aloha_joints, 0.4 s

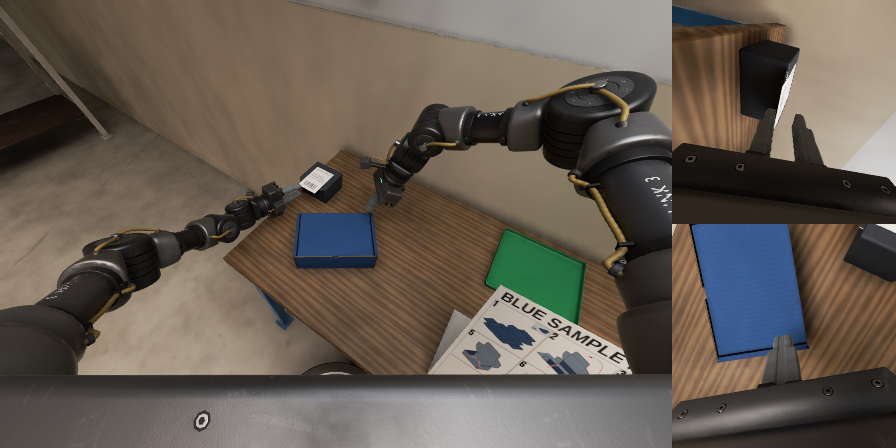R joints 93 18 -120 78 -42 19 -117, 595 -101 146, -2 37 -93, 100 5 0, 0. L joints 50 27 -87 55 15 20 -25, 717 134 90, 66 -73 -18, 12 -13 98, 22. Torso joints 846. Base. Head 0 54. Camera 123 1 712, 59 0 -81, 0 -100 0
[0.872, 0.467, -1.516, 0.966, 0.256, 0.353, -0.438, 0.20, 1.624, 0.322, -2.098, 1.369, -0.736, 0.337, -2.035, 0.00, 0.846, 0.000, 0.000, 0.000, -0.001, 0.944]

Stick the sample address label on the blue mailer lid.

[0.855, 0.284, -1.461, 0.652, 0.289, 0.520, -0.439, 0.00, 1.624, 0.320, -2.097, 1.368, -0.736, 0.337, -2.034, 0.00, 0.846, 0.000, 0.000, 0.000, -0.004, 0.944]
